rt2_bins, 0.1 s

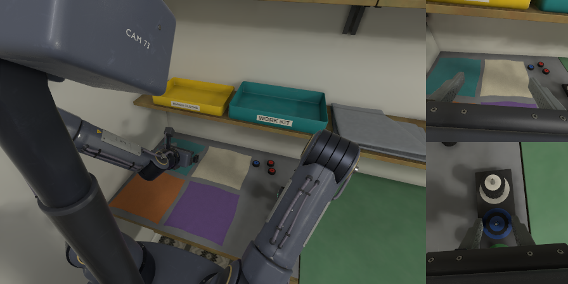R 531 -307 37, 46 -1 -89, -1 -100 0, 49. L 453 104 283, 90 -6 -44, -7 -100 0, 110. Base. Camera -117 -180 819, 74 24 -62, 32 -95 1

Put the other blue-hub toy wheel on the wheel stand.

0 128 128 136 128 128 128 142 128 128 128 128 128 128 0 128 128 128
